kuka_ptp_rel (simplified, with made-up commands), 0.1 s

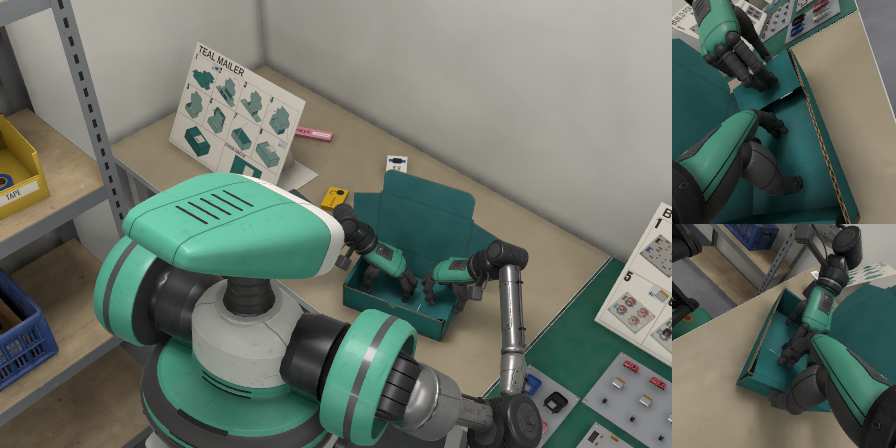R joints 35 40 -22 97 80 -89 -56, 473 -197 71, -1 0 -100, 11 99 0, 40, tips 15 18 124, 24 73 126, 6 75 126, -10 40 66, -21 39 59. L joints 53 19 -59 85 65 -64 -29, 492 -58 17, 1 0 -100, -22 98 0, 68, tips 15 -5 124, 24 -89 125, 6 -89 125, -10 -41 65, -21 -39 59. Torso joints 253. Base. Camera -517 -415 1269, 64 31 -70, 44 -90 0

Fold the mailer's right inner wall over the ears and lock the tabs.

R: PTP_REL {A1 -0.15, A2 0.03, A3 0.01, A4 -0.43, A5 -0.02, A6 0.18, A7 -0.52}
R: GRIP(27.5)
R: SET_thumb({thumb_x 1.0, thumb_y 11.5, thumb_z -2.0})
R: SET_index({index_x 0.0, index_y -4.5, index_z -2.0})
R: SET_middle({middle_x 0.1, middle_y -6.5, middle_z -2.0})
R: SET_little({little_x 0.3, little_y 0.1, little_z -1.0})
L: GRIP(68.1)
